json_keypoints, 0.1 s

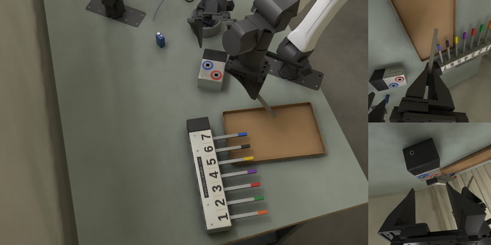R 137 79 103, 72 23 -65, -19 97 13, 75. L 264 239 130, 32 -7 -94, 95 5 32, 7. Camera 803 286 985, -41 -19 -89, -41 91 -1
{"right": {"points": [50.0, 51.4, 180.9, 145.7, 32.5, 96.4, 127.9, 125.0, 109.0]}, "left": {"points": [225.1, 247.4, 243.6, 276.4, 239.7, 134.5, 250.8, 238.5, 125.9]}}

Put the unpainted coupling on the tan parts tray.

{"right": {"points": [67.6, 42.1, 197.3, 161.3, 22.6, 110.6, 149.4, 115.0, 129.2]}, "left": {"points": [224.0, 257.8, 224.3, 270.7, 274.1, 114.5, 251.7, 275.3, 108.4]}}
